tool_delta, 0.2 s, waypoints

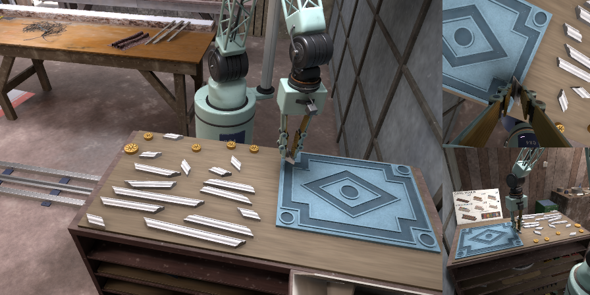R 230 685 817, -3 100 -1, -100 -3 -7, 24. Base. Camera 786, 1 64 77, 100 -1 0

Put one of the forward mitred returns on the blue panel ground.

R483452504503499521491 B500500500
